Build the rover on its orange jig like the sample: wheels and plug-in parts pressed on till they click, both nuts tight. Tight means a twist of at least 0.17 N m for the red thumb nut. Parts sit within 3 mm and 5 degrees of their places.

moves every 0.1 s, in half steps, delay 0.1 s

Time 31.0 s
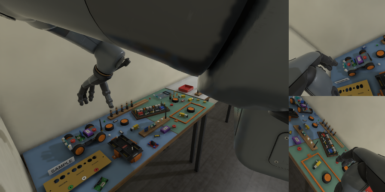C525 R609586486500600501411500546096t517487622i529606624m506607625r482607621e637555390 L454568389500600499589500454096t517513622i529394623m506393625r482393621e468483297

hold
B500500497
B500500488
B500500474
R504500500 B500500460
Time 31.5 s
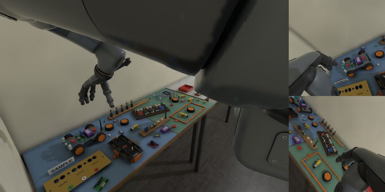C525 R612586485500600501412500548096t517487622i529606623m506607625r482607621e638555389 L455568391500600499588500453096t517513622i529394623m506393625r482393621e467483298

L505500503 B500500449
B500500441
R503500499 L503498502 B500500434
L502498501 B500500428
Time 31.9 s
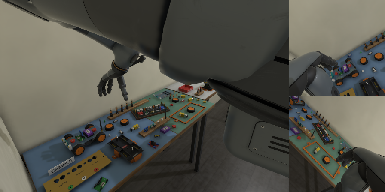C525 R640586478500600501421500561096t517487622i529606623m506607625r482607621e649555380 L470568409500600499580500440096t517513622i529394623m506393625r482393621e467483313

R502498497 B500500424
B500500422
B500500422
B500500424
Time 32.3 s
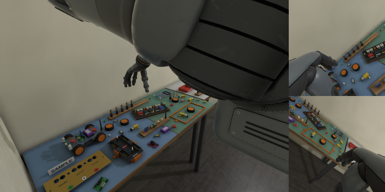C525 R676586459500600501437500577096t517487622i529606623m506607625r482607621e663555362 L495568431500600499564500423096t517513622i529394623m506393625r482393621e471483338

B500500429
R498500499 B500500436
B500500445
R497498501 L497500498 B500500455
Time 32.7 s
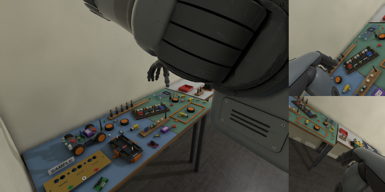C525 R706586435500600501454499589096t517487622i529606623m506607625r482607621e673555343 L523568445499600499547500412096t517513622i529394623m506393625r482393621e480483360

R496498502 B500500466
L496500500 B500500478
hold
R496498502 L496500500 B506500499
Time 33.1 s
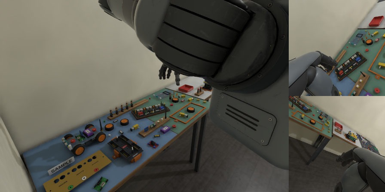C525 R717586423500600501462499593096t517487622i529606623m506607625r482607621e676555332 L535568450499600499539500408096t517513622i529394623m506393625r482393621e486483370

B516500502
B529500501
B541500501
B551500501
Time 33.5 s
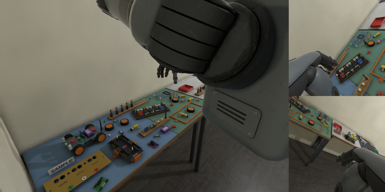C525 R713585430500600501462499593096t517487622i529606623m506607625r482607621e674555338 L532567456499600500539500408096t517513622i529394623m506393625r482393621e484483376

B558500500
B562500500
L498500499 B564500500
B564500500
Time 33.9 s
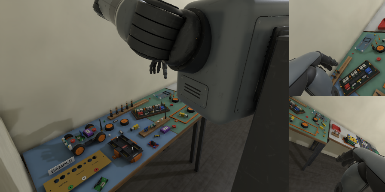C525 R703586456500600501462500592096t517487622i529606623m506607625r482607621e665555361 L521568481499600499539500408096t517513622i529394623m506393625r482393621e474483398

B561500500
B555500500
B546500500
B536500500
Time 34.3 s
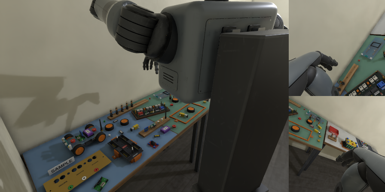C525 R693586480501600500462500592096t517487622i529606623m506607625r482607621e654555385 L511569505500600499539499408096t517513622i529394623m506393625r482393621e464483422

B525500500
B512500500
B503500505
B501500515
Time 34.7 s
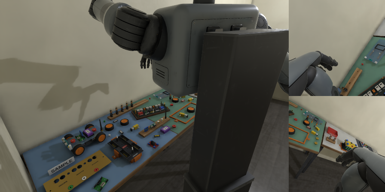C525 R689586488501600500462500592096t517487622i529606623m506607625r482607621e650555396 L508569513500600499539499408096t517513622i529394623m506393625r482393621e460483433

B504500529
R495500504 L494502501 B507500543
B508500554
R490500508 B509501563
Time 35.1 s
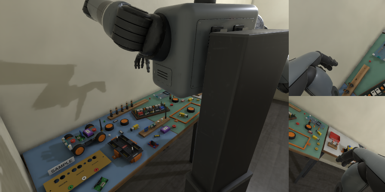C525 R678586501500600501454499589096t517487622i529606623m506607625r482607621e647555404 L495568509499600500547500412096t517513622i529394623m506393625r482393621e455483427

R494498501 L494500499 B511501570
B512501575
B511501577
B511501577
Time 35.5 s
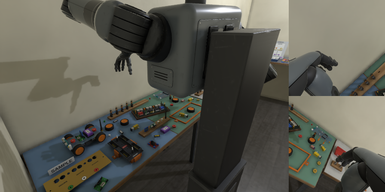C525 R644586529500600501436500577096t517487622i529606623m506607625r482607621e636556427 L464568498500600499565500424096t517513622i529394623m506393625r482393621e443483410

R497500501 B511501574
B511501569
B510501561
R504498498 B508501552
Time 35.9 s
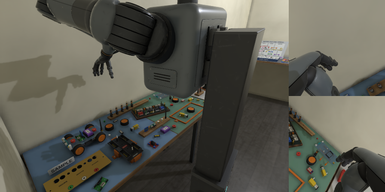C525 R605586550500600501421500561096t517487622i529606623m506607625r482607621e620556448 L436568480500600499580500440096t517513622i529394623m506393625r482393621e435483389

L503498499 B506500540
B504500528
R506502499 L506498501 B502500515
R507502500 L507500504
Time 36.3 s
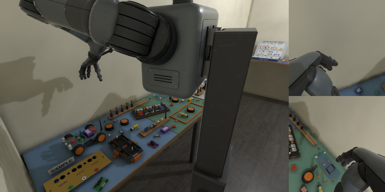C525 R584586557500600501415500552096t517487622i529606623m506607625r482607621e608555459 L423568469500600499586500449096t517513622i529394623m506393625r482393621e432483377

hold
hold
hold
hold
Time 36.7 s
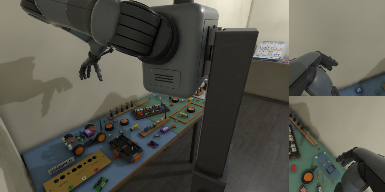C525 R585586557500600501414500552096t517487622i529606623m506607625r482607621e607555459 L424568469500600499586500449096t517513622i529394623m506393625r482393621e432483377

hold
R500504500 L500504500
R500516500e500516500 L500516500e500516500
R500532500e500534500 L500532500e500534500
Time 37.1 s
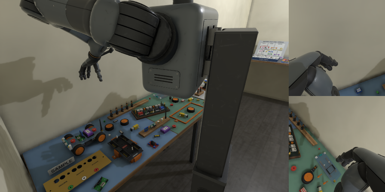C525 R585587557500600501414500552096t517487622i529606623m506607625r482607621e607556459 L424569469500600499586500449096t517513622i529394623m506393625r482393621e432483377

R500546500e500544500 L500546500e500546500
R500552500e498546499 L500554500e499548502
R500550500e498544499 L500552500e499546502
R500544500e500542500 L500542500e500542500
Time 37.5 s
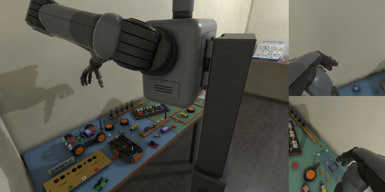C525 R585597557500600501414500552096t517487622i529606623m506607625r482607621e607564459 L424580469500600499586500449096t517513622i529394623m506393625r482393621e432492377

R500540500e500542500 L501538498e501540498
R501538498e500542500 L499538497e501540498
R501530498e502540501 L498532499e499538497
R500518500e503528502 L500518500e499524497
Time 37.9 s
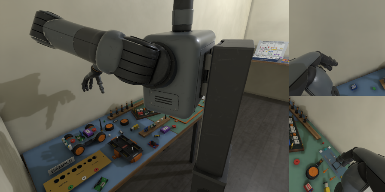C525 R585606557500600501414500552096t517487622i529606623m506607625r482607621e607573459 L424588469500600499586500449096t517513622i529394623m506393625r482393621e432501377

hold
L500498500
hold
hold
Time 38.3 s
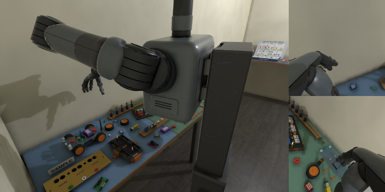C525 R585607557500600501414500552096t517487622i529606623m506607625r482607621e607577460 L424589469500600499586500449096t517513622i529394623m506393625r482393621e432504376

R498500499
hold
Rr501487501
Rr503461495
Rr505440469
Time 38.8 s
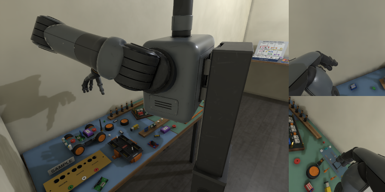C525 R584607557500600501414500552096t517487622i529606623m506607625r482603622e607577459 L424589469500600499586500449096t517513622i529394623m506393625r482393621e432504377

Rr503451452
Rr501477455
hold
hold
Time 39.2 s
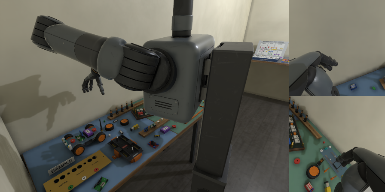C525 R585607557500600501414500552096t517487622i529606623m506607625r487540576e607577459 L424589469500600499586500449096t517513622i529394623m506393625r482393621e432504377

R506510501500504500500t500501500i500499500m500499500r500500497
R511520502500508500500t500506502i499494501m500493500
R513526501500510500500t500512502i499489501m500488500
R513526501500510500500t500514501i499486501m500488500
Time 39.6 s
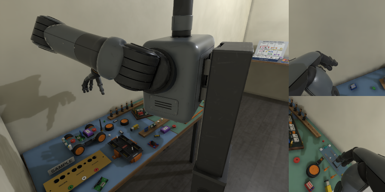C525 R586609557500600501416500554096t517489622i529603624m506605625r487540567e607577459 L424589469500600499586500449096t517513622i529394623m506393625r482393621e432504377

R513528501500510500500t500511500i499488500m500488500
R513528501500510500500t500509499i499489500m500488500
R513526501500510500500t500511500i499489500m500488500
R513528501500510500500t500513500i499488500m500488500
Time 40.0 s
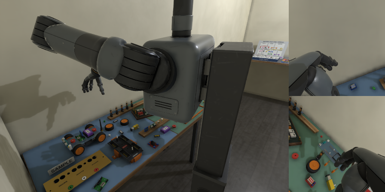C525 R589615557500600501420499560066t517504624i527587625m506588625r487540567e606579457 L424589469500600499586500449096t517513622i529394623m506393625r482393621e432504377

R513528501500510500500t500512500i499489500m500488500
R512528503500510500500t500509500i500495500m500495500
R514528504500510500500t500502500i500497500m500496500
R513530501500510500500t500502500
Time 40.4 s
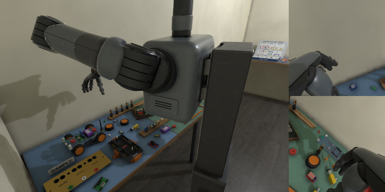C525 R592621558500600500425500566039t517519624i526574625m506574625r487540567e605580456 L424589469500600499586500449096t517513622i529394623m506393625r482393621e432504377

R513530501500510500500t500506499i500495499m500495499r500500499
R513530501501510498500t500501500i500499500m500499500r500499500
R513530501501510498500i500501500r500500501
R513530501498510499500t500498500r500500501
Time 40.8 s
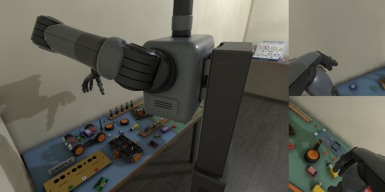C525 R595627559500600501430500572032t517523623i526570624m506571624r487540566e604582455 L424589469500600499586500449096t517513622i529394623m506393625r482393621e432504377

R513532501500510500500m500501500
R513534501500510500500
R513536501500510500500
R512536503500510500500
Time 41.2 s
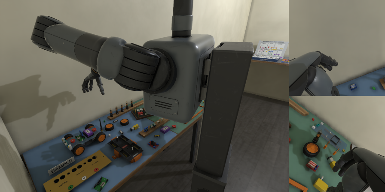C525 R598635559500600500436500577035t517521623i526573625m506572625r487540567e602584454 L424589469500600499586500449096t517513622i529394623m506393625r482393621e432504377

R511538502500508500500
R507536500500506500500
R503522499
R500508500
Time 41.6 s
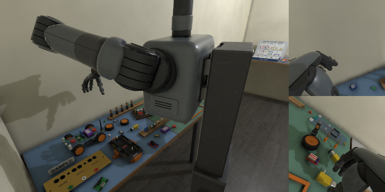C525 R600642559500600500441500580035t517521623i526573625m506573625r487540567e600585455 L424589469500600499586500449096t517513622i529394623m506393625r482393621e432504377

hold
hold
R492512497503498499500
R486524496504496498500
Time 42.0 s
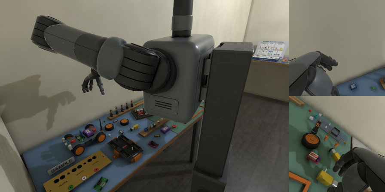C525 R600644559500600500441500581035t517521623i526573625m506573625r487540567e600585455 L424589469500600499586500449096t517513622i529394623m506393625r482393621e432504377

R486528496
R494522499501498498500
R498514499
hold
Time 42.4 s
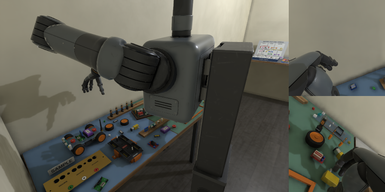C525 R598649559501600502439499579035t517521623i526573625m506573625r487540567e598586454 L424589469500600499586500449096t517513622i529394623m506393625r482393621e432504377

hold
hold
Rt500505500i499494500m500494500
Rt500511500i499489500m500489500
Rt500511500i499488500m500488500
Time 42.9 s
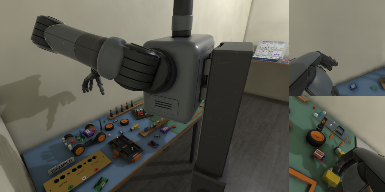C525 R598649559501600502439499579033t517522623i526571625m506571625r487540567e598587455 L424589469500600499586500449096t517513622i529394623m506393625r482393621e432504377

Rt500509500i499494500m500495500
Rt500498500i500499500
Rt502518494i499490497m500491496r500500498
R500500500t504535484i498481492m500482491r500500497
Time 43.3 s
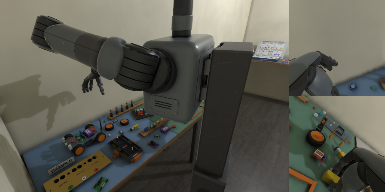C525 R598649559501600502439499579017t517529624i525562625m506563625r487540567e598587455 L424589469500600499586500449096t517513622i529394623m506393625r482393621e432504377

Rt506542477i498477489m500479488r500500497
Rt506539479i498478490m500480489r500500497
Rm500479489r500500497
Rt506536482i498479491m500480490r500500497
